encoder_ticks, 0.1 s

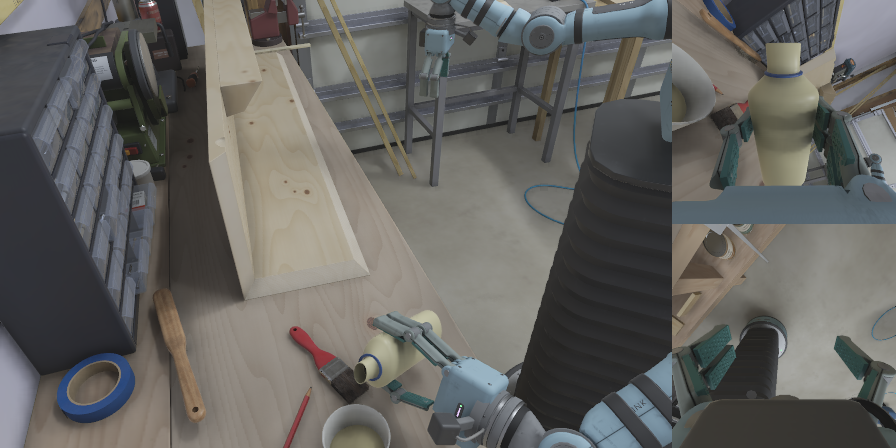R joints 70 0 45 0 -115 0, 553 -212 1126, 0 0 -100, 0 -100 0, 120. L joints -20 69 49 10 64 -59, 379 587 1119, 96 -29 -6, -8 -46 88, 65. Torso joints 487. Camera 239 951 1635, 38 -69 -62, -90 -44 -6
2842,2048,2565,2048,737,2048,120,1815,2835,2601,2164,2772,1382,65,487

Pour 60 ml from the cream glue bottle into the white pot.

2841,2048,2567,2048,736,2048,120,1818,2832,2577,2159,2776,1485,62,487
